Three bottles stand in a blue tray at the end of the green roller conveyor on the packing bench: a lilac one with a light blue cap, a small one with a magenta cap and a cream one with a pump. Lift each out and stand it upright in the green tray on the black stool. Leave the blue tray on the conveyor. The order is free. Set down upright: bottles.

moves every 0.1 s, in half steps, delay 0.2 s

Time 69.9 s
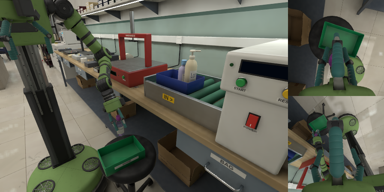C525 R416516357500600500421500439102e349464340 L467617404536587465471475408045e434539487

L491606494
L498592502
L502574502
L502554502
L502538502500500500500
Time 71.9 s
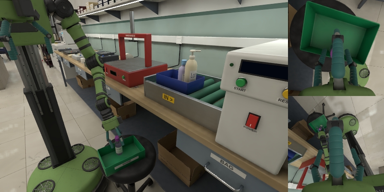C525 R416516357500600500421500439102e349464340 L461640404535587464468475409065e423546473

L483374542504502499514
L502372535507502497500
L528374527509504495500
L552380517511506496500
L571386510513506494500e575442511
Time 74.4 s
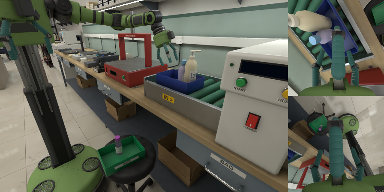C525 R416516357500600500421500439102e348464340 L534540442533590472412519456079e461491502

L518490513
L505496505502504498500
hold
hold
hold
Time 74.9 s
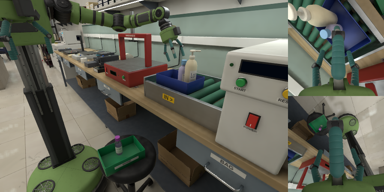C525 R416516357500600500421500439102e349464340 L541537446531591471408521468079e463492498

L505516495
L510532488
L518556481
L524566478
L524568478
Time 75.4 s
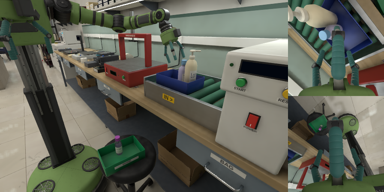C525 R416516357500600500421500439102e349464340 L542540445531591471408521468079e463493496

L522562481
L517548485
L512536490
L507520493
hold
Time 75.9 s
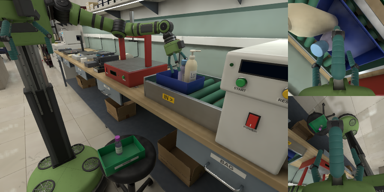C525 R416516357500600500421500439102e349464340 L546553441530591471408521468079e464500486

hold
L500502500500500500468
hold
hold
hold
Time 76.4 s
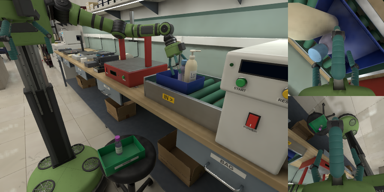C525 R416516357500600500421500439102e349464340 L547555441531591471408521468074e465501484

L500500500
hold
L500496500
L500478500
L500454500
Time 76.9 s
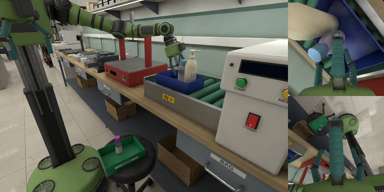C525 R416516357500600500421500439102e349464340 L547555441531591471408521468060e465501484

L500426500
L500410500
L498416502
L500432500
L500460500
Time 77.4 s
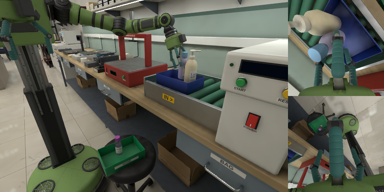C525 R416516357500600500421500439102e349464340 L547543441531591471408521468060e465498486

hold
hold
hold
L481490495500494500500
L455482488500488500500
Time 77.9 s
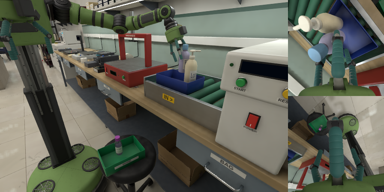C525 R416516357500600500421500439102e349464340 L547536441531591471408521468060e466495486

L423470478500482500500
L398466470500478500500
L381470461498476500500e479456572
L373482458500476502500e482456558
L372500453500478502500e487464538
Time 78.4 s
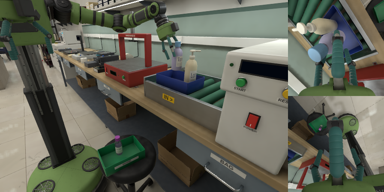C525 R416516357500600500421500439102e349464340 L534532437535590475412522457060e463493496

L375518450500482502500
L383538447500486502500
L392556447
L401574448
L414588448498502502500
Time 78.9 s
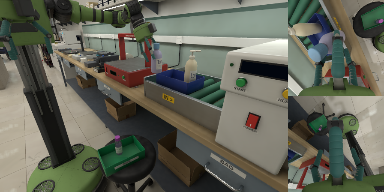C525 R416516357500600500421500439102e349464340 L507534427538590481419522445060e461487504

L425600450498506502500
L433608452500510500500
L441610453500512500500
L443614454500512500500
L447614454500514500500
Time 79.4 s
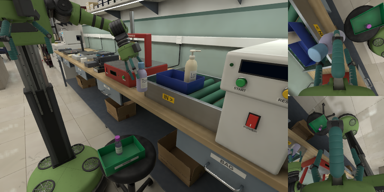C525 R416516357500600500421500439102e349464340 L490554417537591479418521447060e460501498

L445616454500514500500
L447614454500514500500
L445614454498514500500
L447614456498514500500
L447616456500514500500
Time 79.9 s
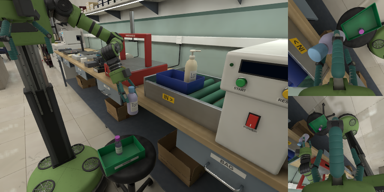C525 R416516357500600500421500439102e349464340 L479579407534591476413521456060e454518490

L447614456500514500500
L447614454500514500500
L447614454498514500500
L449614457500512500500e455548441
L454612462500512500500e456542439
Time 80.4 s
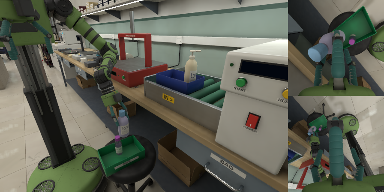C525 R416516357500600500421500439102e349464340 L467604397531591472409521465060e445531481

L461610467500510500500e456536438
L475608479e456530439
L488604490e458524438
L498592498
L500576500
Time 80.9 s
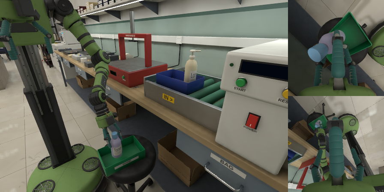C525 R416516357500600500421500439102e349464340 L458629390529591470406521472060e435541468

L502556502
L504538503
L502520502
hold
hold
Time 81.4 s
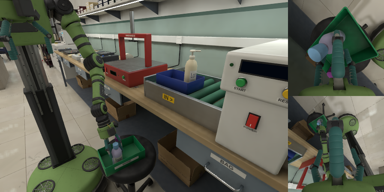C525 R416516357500600500421500439102e349464340 L458643389529591470406521472060e428543456

hold
L499508504502500502520
hold
hold
hold
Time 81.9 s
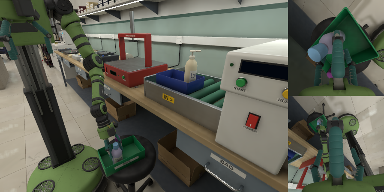C525 R416516357500600500421500439102e349464340 L458643389530590469406522472060e427543455

hold
hold
hold
hold
L500494502
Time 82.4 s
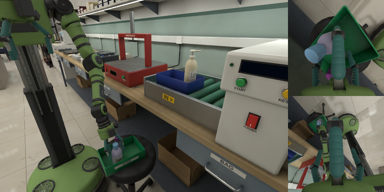C525 R416516357500600500421500439102e349464340 L458644389529591470406521472080e427544455

L495478507
L487456514
L477426524
L474402532498498498504
L485386540498496498500
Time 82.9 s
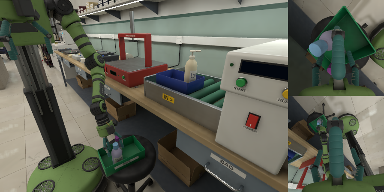C525 R416516357500600500421500439102e349464340 L457639391529591470406521472080e429543460

L505378541498494498500e545464589
L536380539499490496500e552456574
L557384536497488495500
L573390535497484493500
L579392534497484493500
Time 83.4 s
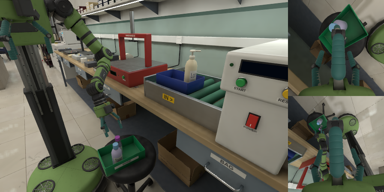C525 R416516357500600500421500439102e349464340 L457615399532590470408523468084e437538480

L584394533497484493500
L586394533495484493500
L588394534495484493500
L588396534495482493500
L588396534497482491500
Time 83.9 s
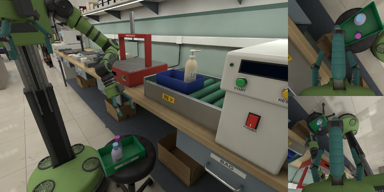C525 R416516357500600500421500439102e349464340 L474592406540587472414526457084e447527490

L588398534497484491500
L587400535497484493500
L591402536495484493500
L593404537495484493500
L595406537495484493500
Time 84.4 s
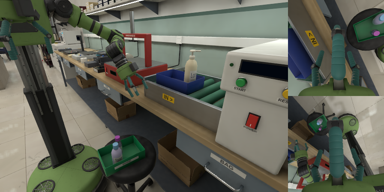C525 R416516357500600500421500439102e349464340 L495567414549584475422529444084e456511497

L595406539497484493500
L597408539497484493500
L599410540497484491500
L599412540495484491500
L597414539495484491500
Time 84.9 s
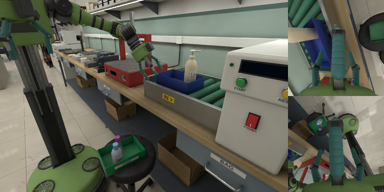C525 R416516357500600500421500439102e349464340 L514549421555581478430530436084e459502500

L595418539495484493500
L578434532497486495500
L559450522499490496500
L532472512
L515486505
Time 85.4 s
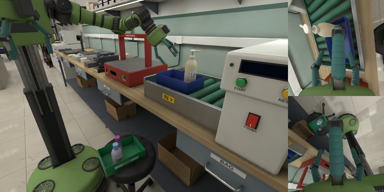C525 R416516357500600500421500439102e349464340 L534532429561577482439531427084e462496498

hold
hold
hold
L513516498
L527534495
L544554489
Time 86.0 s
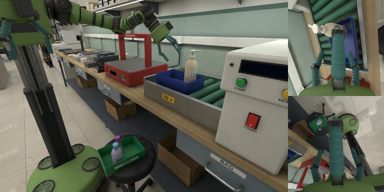C525 R416516357500600500421500439102e349464340 L537529430562577483440532427084e462496497

L555566485
L555568485
L551564487
L541550489
L530536493
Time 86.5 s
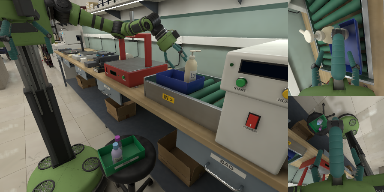C525 R416516357500600500421500439102e349464340 L546540428561577483440532427084e463503488

L517520495
L508510499
hold
L500500500500498500468
hold
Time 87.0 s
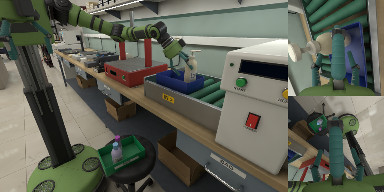C525 R416516357500600500421500439102e349464340 L552548426562577483440532427084e463506481

hold
hold
L500498500
L500480500
L500456500
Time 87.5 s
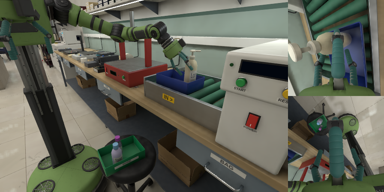C525 R416516357500600500421500439102e349464340 L552548426562577484441532426065e463506481

L502424498
L500406500498500498500
L498410502e510464510
L498428502
L498456502
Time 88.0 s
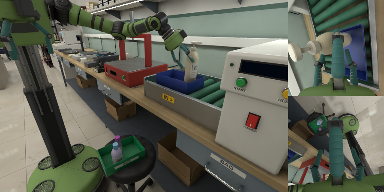C525 R416516357500600500421500439102e349464340 L552536426562577484441532426065e465503481

hold
hold
hold
hold
hold
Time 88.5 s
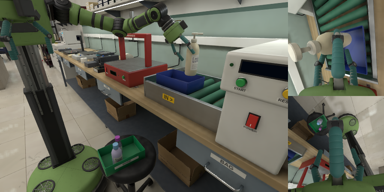C525 R417516357500600500421500439102e349464340 L552529426562577484441532426065e466499482

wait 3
L498496500
hold
hold
L481492482500502498500
L459488465500504498500
L429484439500506498500
L410482423500508500500
L395488415500510500500
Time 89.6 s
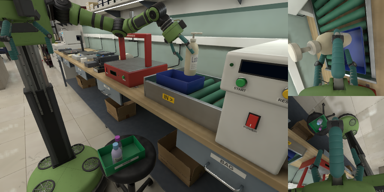C525 R417516357500600500421500439102e349464340 L549529424562577483440532427065e466499482

L389500414500510500500
L386520421500510500500
L384540429498510500500
L390562444498510500500
L396582457500510500500
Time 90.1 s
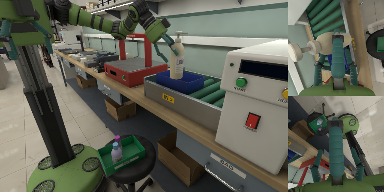C525 R416516357500600500421500439102e349464340 L528528407561576479436533431065e465503480

L407598476500510500500
L415610487500510502500
L427618501500508502500
L435622509500508500500
L440626516500508500500e469534527
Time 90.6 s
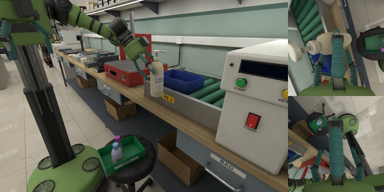C525 R416516357500600500421500439102e349464340 L506546399560576475431532435065e460513481

L442628516500508500500e467534525
L444628519500506500500
L444626519500506500500
L444626519500506500500
L444626519500506500500
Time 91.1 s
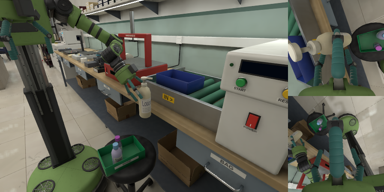C525 R416516357500600500421500439102e349464340 L493573401558576471427532439065e453521487

L444628519500506500500
L444626519500508500500
L448624517
L455622516500506500500e455544480
L468618511
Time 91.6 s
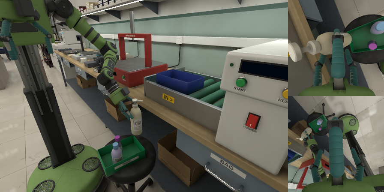C525 R416516357500600500421500439102e349464340 L482601405556576468425532443065e442532488

L483612507
L491598503
L498582502
L498560500
L500540500
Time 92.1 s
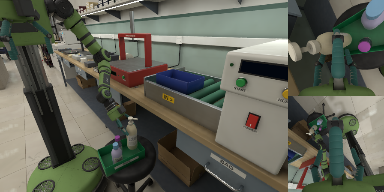C525 R416516357500600500421500439102e349464340 L476627408555576467423532445065e432541481

L500520500
hold
L500504502
hold
hold
